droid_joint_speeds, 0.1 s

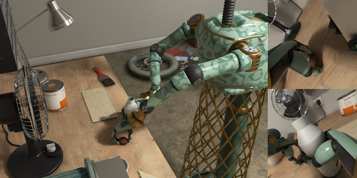R joints 57 19 74 80 -41 48 20, 495 34 64, 44 86 -26, 89 -46 0, 27, tips 13 18 102, 17 60 103, 3 55 104. L joints 91 4 24 51 -58 -9 29, 553 102 12, 0 0 -100, -96 27 0, 29, tips 13 -18 104, 18 -59 105, 3 -59 105. Torso joints 782. Camera 807 1010 881, -27 -79 -55, -94 33 -2

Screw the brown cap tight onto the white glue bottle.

[-0.01, -0.01, 0.00, -0.02, -0.01, 0.00, 0.01, 0.86, 0.000, 0.000, 0.000, 0.000, 0.000, 0.000, 0.000, 0.000, 0.000, -0.28, 0.44, 1.19, -0.04, -1.96, -0.53, 0.84, 0.82, 0.000, 0.000, 0.000, 0.000, 0.000, 0.000, 0.000, 0.000, 0.000, 0.003]
